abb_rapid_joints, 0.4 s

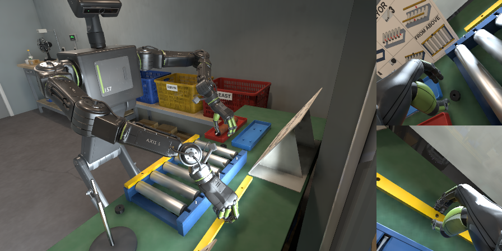R joints 78 12 -109 46 64 -38 54, 685 -103 28, 0 1 -100, 100 3 0, 17, tips 15 29 124, 23 60 125, 6 60 125, -9 41 58, -21 40 53. L joints 77 63 -99 117 38 -58 72, 479 261 97, 0 1 -100, -100 -2 0, 43, tips 15 -18 124, 24 -76 125, 7 -77 126, -10 -40 66, -21 -39 60. Torso joints 455. Base. Camera 916 -529 562, -57 70 -43, 79 61 -6
T_ROB_R: MoveAbsJ [77.8,11.6,-108.7,46.2,64.3,-38.4,54.2], vmax, fine, tool0;
T_ROB_R: g_MoveTo 16.7;
T_ROB_R: Set_thumb [14.7,28.6,124.0];
T_ROB_R: Set_index [23.4,60.2,125.3];
T_ROB_R: Set_middle [5.7,60.4,125.2];
T_ROB_R: Set_ring [-9.5,40.9,57.7];
T_ROB_R: Set_little [-21.0,39.9,52.5];
T_ROB_L: MoveAbsJ [77.4,63.4,-98.8,116.8,38.5,-58.4,72.0], vmax, fine, tool0;
T_ROB_L: g_MoveTo 43.5;
T_ROB_L: Set_thumb [15.2,-17.9,123.9];
T_ROB_L: Set_index [23.7,-76.2,125.1];
T_ROB_L: Set_middle [6.5,-76.5,125.6];
T_ROB_L: Set_ring [-10.0,-40.1,66.2];
T_ROB_L: Set_little [-21.4,-38.9,59.9];
Set_torso [454.5];
Set_base [0.0,0.0,0.0];

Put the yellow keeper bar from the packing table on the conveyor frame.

T_ROB_R: MoveAbsJ [85.1,16.1,-105.8,56.5,64.8,-46.6,55.4], vmax, fine, tool0;
T_ROB_R: g_MoveTo 2.1;
T_ROB_R: Set_thumb [17.1,50.3,117.0];
T_ROB_R: Set_index [21.7,49.3,121.5];
T_ROB_R: Set_middle [5.3,50.5,121.0];
T_ROB_R: Set_ring [-10.1,43.5,55.7];
T_ROB_R: Set_little [-21.4,41.7,50.9];
T_ROB_L: MoveAbsJ [77.4,63.5,-98.8,116.9,38.4,-58.3,72.0], vmax, fine, tool0;
T_ROB_L: g_MoveTo 43.4;
T_ROB_L: Set_thumb [15.3,-17.7,123.9];
T_ROB_L: Set_index [23.6,-76.4,125.1];
T_ROB_L: Set_middle [6.5,-75.9,125.6];
T_ROB_L: Set_ring [-9.9,-40.5,65.5];
T_ROB_L: Set_little [-21.3,-38.9,60.0];
Set_base [0.0,-0.1,0.0];
